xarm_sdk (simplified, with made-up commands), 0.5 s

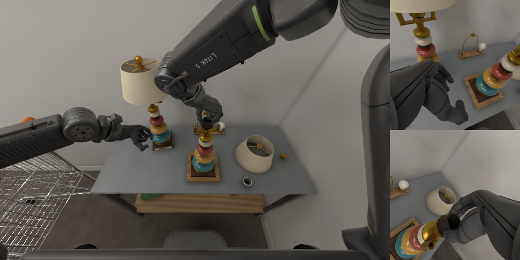R 453 -40 349, 1 0 -100, 25 -97 1, 28, tips 11 19 105, 20 59 105, 5 59 105, -8 34 50, -18 33 45. L 411 163 272, -25 -64 -72, -95 3 31, 23, tips 13 -15 91, 14 -64 91, 5 -37 63, -8 -33 55, -18 -33 50. Base. Head 0 48. Camera 132 4 656, 67 0 -74, 0 -100 0
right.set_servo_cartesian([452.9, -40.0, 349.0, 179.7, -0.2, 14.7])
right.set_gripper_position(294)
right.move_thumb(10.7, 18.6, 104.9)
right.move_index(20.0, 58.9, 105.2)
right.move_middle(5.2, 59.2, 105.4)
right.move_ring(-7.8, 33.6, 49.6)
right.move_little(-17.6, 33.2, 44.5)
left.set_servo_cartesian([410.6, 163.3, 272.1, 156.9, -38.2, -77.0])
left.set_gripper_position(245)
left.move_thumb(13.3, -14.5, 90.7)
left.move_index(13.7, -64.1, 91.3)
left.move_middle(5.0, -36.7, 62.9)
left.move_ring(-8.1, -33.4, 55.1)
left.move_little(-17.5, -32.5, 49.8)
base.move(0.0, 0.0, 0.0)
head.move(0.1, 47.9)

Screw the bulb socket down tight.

right.set_servo_cartesian([452.6, -40.3, 348.9, 180.1, 0.1, 71.2])
right.set_gripper_position(361)
right.move_thumb(11.6, 15.9, 105.0)
right.move_index(20.0, 61.8, 105.3)
right.move_middle(5.2, 62.1, 105.3)
right.move_ring(-7.9, 33.3, 49.6)
right.move_little(-17.2, 32.7, 44.4)
left.set_servo_cartesian([410.7, 162.7, 272.1, 156.9, -38.2, -77.0])
left.set_gripper_position(252)
left.move_thumb(13.2, -14.6, 90.8)
left.move_middle(5.0, -36.7, 62.8)
left.move_ring(-8.1, -33.5, 55.1)
left.move_little(-17.6, -32.9, 49.5)
base.move(-0.1, 0.0, 0.0)
